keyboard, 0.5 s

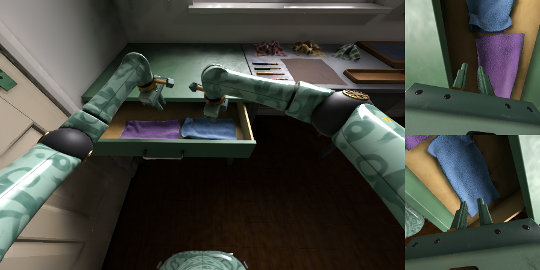R 49 419 426, 6 96 28, 31 -28 91, 22. L -184 417 496, 11 96 26, -28 28 -92, 22. Base. Head 0 52. Camera 1194, 0 79 62, 100 0 0

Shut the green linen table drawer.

B -3 0 -1.0
